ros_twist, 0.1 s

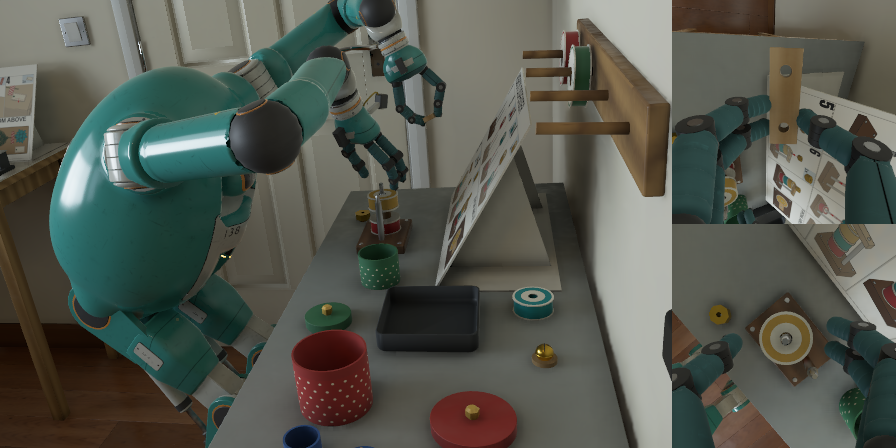R 435 1 888, 21 33 -92, 84 -55 0, 72, tips 0 -45 146, 12 44 147, -12 44 147. L 496 224 941, 38 -2 -92, 92 7 38, 18, tips 0 18 145, 12 -18 146, -12 -17 146. Base. Camera 735 -1157 1287, -30 88 -38, 95 27 -12

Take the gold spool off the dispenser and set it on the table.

right_twist: {linear: {x: 0.001, y: -0.004, z: -0.092}, angular: {x: 0.00, y: 0.00, z: 0.00}}
right_gripper: {position: 0.073}
right_thumb: {thumb_x: 0.000, thumb_y: 0.000, thumb_z: 0.000}
right_index: {index_x: 0.000, index_y: 0.000, index_z: 0.000}
right_middle: {middle_x: 0.000, middle_y: 0.000, middle_z: 0.000}
left_twist: {linear: {x: 0.000, y: 0.000, z: 0.000}, angular: {x: 0.00, y: 0.00, z: 0.00}}
left_gripper: {position: 0.003}
left_thumb: {thumb_x: 0.000, thumb_y: 0.000, thumb_z: 0.000}
left_index: {index_x: 0.000, index_y: 0.000, index_z: 0.000}
left_middle: {middle_x: 0.000, middle_y: 0.000, middle_z: 0.000}
cmd_vel: {linear: {x: 0.000, y: 0.000}, angular: {z: 0.00}}
